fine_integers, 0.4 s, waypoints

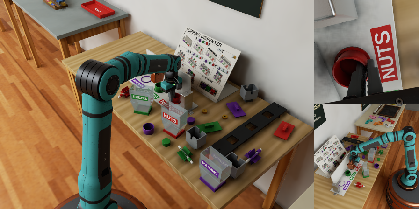R 665 285 37, 1 -1 -100, -100 -7 0, 5. Base. Camera -52 -683 1000, 41 65 -64, 82 -56 -4
66530,28526,3672,22887,-21433,199,517,0,0,0

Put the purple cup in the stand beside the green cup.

66523,28598,4261,22862,-21410,223,1514,12,-24,1
